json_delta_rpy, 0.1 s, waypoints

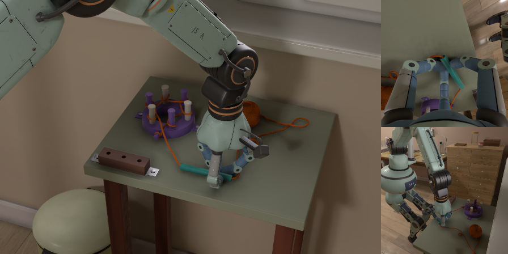R 484 -286 2, 0 1 -100, -50 87 1, 8, tips 0 -8 132, 18 10 133, -7 3 133. Base. Camera -333 -488 777, 75 24 -62, 31 -95 1

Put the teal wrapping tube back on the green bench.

{"arm": {"position": {"x": -0.1, "y": 0.0, "z": 0.7}, "rotation": {"roll": -0.6, "pitch": -0.4, "yaw": 0.2}, "grip": 0.27, "thumb": {"thumb_x": 0.0, "thumb_y": -17.8, "thumb_z": 0.7}, "index": {"index_x": 12.6, "index_y": 7.0, "index_z": -0.3}, "middle": {"middle_x": -16.6, "middle_y": 9.7, "middle_z": -1.4}}, "base": {"forward": -0.4, "left": 0.1, "turn_left": 0.0}}
